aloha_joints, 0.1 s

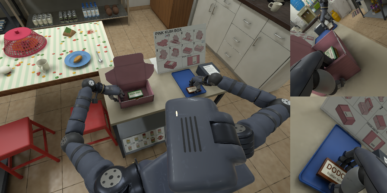R joints 50 81 -59 113 58 -54 41, 507 -396 802, 0 0 -100, 100 -2 0, 45, tips 16 17 124, 21 77 126, 4 77 125, -13 76 122, -28 74 109. L joints 59 30 -49 69 103 -83 -70, 578 115 804, -3 -23 -97, 12 97 -23, 5, tips 16 -37 124, 20 -57 125, 5 -58 124, -12 -57 120, -27 -58 109. Torso joints 567. Base. Camera 2 169 1596, 56 -22 -80, -34 -94 3
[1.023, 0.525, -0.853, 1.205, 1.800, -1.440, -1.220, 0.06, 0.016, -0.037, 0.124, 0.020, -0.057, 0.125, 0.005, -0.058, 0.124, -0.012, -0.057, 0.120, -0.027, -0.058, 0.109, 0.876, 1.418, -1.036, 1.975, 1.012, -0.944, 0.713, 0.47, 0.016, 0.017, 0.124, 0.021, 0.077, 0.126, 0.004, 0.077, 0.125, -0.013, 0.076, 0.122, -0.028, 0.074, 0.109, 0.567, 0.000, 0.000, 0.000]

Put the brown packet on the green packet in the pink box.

[1.021, 0.525, -0.853, 1.203, 1.801, -1.440, -1.222, 0.00, 0.016, -0.046, 0.121, 0.020, -0.047, 0.121, 0.004, -0.058, 0.124, -0.012, -0.055, 0.120, -0.027, -0.058, 0.110, 0.884, 1.421, -1.030, 1.979, 1.023, -0.956, 0.707, 0.31, 0.015, 0.033, 0.122, 0.021, 0.068, 0.124, 0.004, 0.071, 0.124, -0.013, 0.074, 0.122, -0.028, 0.073, 0.109, 0.567, 0.000, 0.000, 0.000]
